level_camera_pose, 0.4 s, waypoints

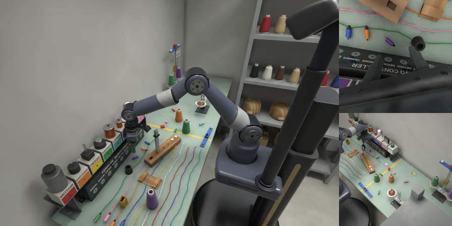R -208 706 715, -5 100 1, 9 2 -100, 58. Base. Camera 830, -1 57 82, 100 2 0
R448677429495600501509502400058 B500500500

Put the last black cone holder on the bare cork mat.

R440692411500600500512500401058
